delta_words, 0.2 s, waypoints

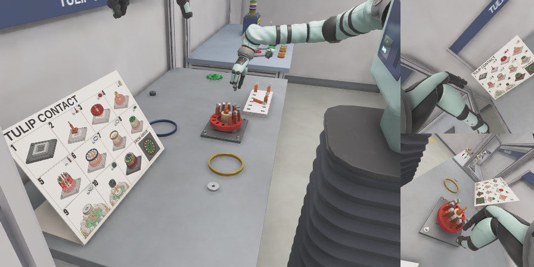R 147 424 1063, -6 100 0, -62 -4 -79, 8, tips 13 24 104, 13 53 105, 5 37 62. L -68 62 449, 0 100 0, 99 0 -17, 81, tips 13 10 103, 18 -89 104, 3 -89 105. Base. Camera 563, 0 51 86, 100 -1 0

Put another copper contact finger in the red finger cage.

R right 50 down 8 away 38 ccw 6 tipright 2 close 1t500501500i500500500m500500500 L away 1 B500500500
